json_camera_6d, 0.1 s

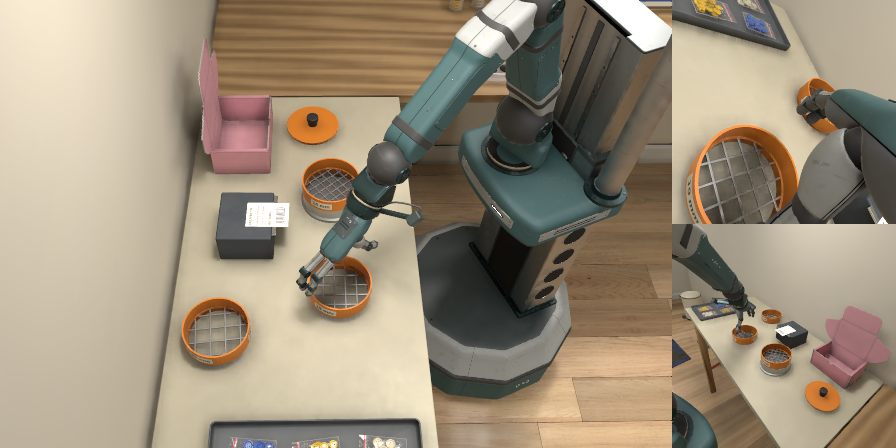R 9 86 1210, -1 60 80, -78 50 -38, 96, tips 15 -33 109, 22 127 110, 4 128 111. Base. Camera 1904, 1 -60 -80
{"arm": {"position": [0.009, 0.086, 1.210], "rotation": [0.628, 0.629, -0.458, -0.778, 0.499, -0.382], "gripper": 0.096, "thumb": [0.015, -0.033, 0.109], "index": [0.022, 0.127, 0.110], "middle": [0.004, 0.128, 0.111]}, "base": [0.000, 0.000, 0.000]}

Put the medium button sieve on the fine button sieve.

{"arm": {"position": [0.009, 0.095, 1.222], "rotation": [0.629, 0.628, -0.459, -0.777, 0.499, -0.383], "gripper": 0.096, "thumb": [0.015, -0.033, 0.108], "index": [0.021, 0.127, 0.109], "middle": [0.004, 0.128, 0.110]}, "base": [0.000, 0.000, 0.000]}
